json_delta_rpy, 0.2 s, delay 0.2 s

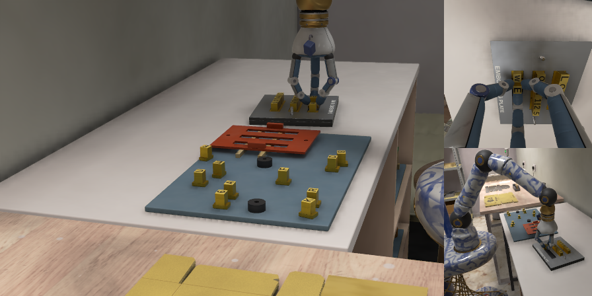R 464 -227 41, -1 5 -100, 92 -39 -3, 12, tips 0 -16 146, 13 7 146, -11 6 145. Base. Camera 165 1185 395, 32 -90 -31, -94 -33 -3

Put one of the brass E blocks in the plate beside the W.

{"arm": {"position": {"x": 0.4, "y": 0.0, "z": -2.6}, "grip": 0.00}}
